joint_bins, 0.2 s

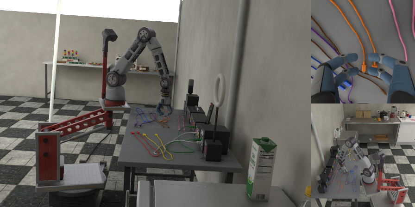R joints 40 29 128 1 23 3, 614 -272 837, 0 1 -100, 73 -69 0, 20, tips 19 -18 131, 18 18 131, -18 18 130, -18 -18 130. Torso joints 389. Base. Camera -95 -2401 1420, 28 94 -21, 96 -27 7

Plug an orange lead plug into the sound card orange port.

128 129 128 124 127 139 41 128 128 128 128 128 128 128 128 128 128 128 128 128 128 128 128
